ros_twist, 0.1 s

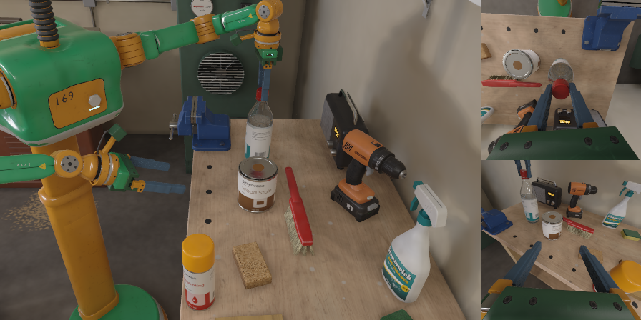R 369 63 1093, 28 84 -47, 95 -31 1, 80. L 310 446 1143, 0 -1 -100, -80 61 0, 33. Camera 944 -365 1665, -53 61 -59, 74 67 3

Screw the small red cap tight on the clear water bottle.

right_twist: {linear: {x: 0.000, y: 0.000, z: 0.000}, angular: {x: 0.00, y: 0.00, z: 0.00}}
right_gripper: {position: 0.080}
left_twist: {linear: {x: 0.029, y: 0.154, z: -0.032}, angular: {x: 0.01, y: 0.00, z: 0.51}}
left_gripper: {position: 0.025}
